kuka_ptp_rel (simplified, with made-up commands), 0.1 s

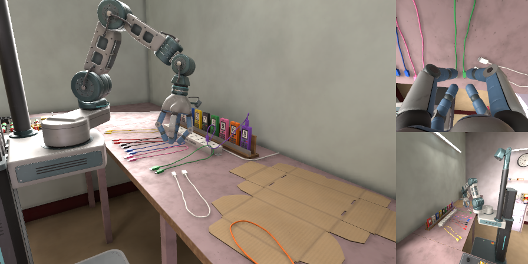R joints -43 83 17 114 15 56 77, 386 -128 113, -20 -2 -98, -61 -78 14, 32, tips 0 -26 157, 25 0 157, 0 25 157, -25 0 157. Torso joints 580. Base. Camera -41 -921 416, 54 79 -30, 83 -56 1

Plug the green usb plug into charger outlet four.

PTP_REL {A1 -0.07, A2 -1.48, A3 2.17, A4 1.10, A5 3.78, A6 -0.55, A7 -1.41}
GRIP(31.6)
